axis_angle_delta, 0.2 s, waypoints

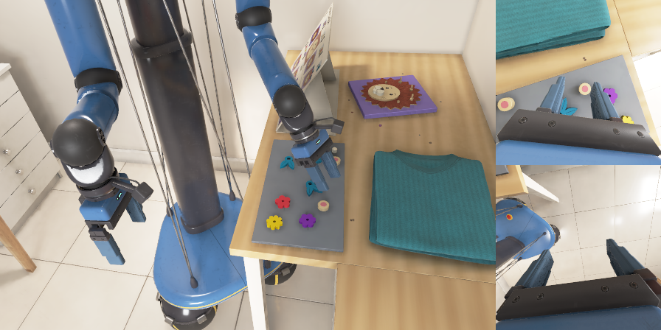R 430 -301 203, 9 4 -100, 76 -64 5, 94. L 434 186 88, 49 18 -85, 36 -93 1, 46. Base. Camera 977 -297 794, -67 33 -67, 50 86 -8

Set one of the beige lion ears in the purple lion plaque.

right position: 0.0 0.0 0.0
left position: 0.7 -1.9 -1.6; rotation: 0.06 -0.06 -1.00 7.8
base: 0.0 0.0 0.0
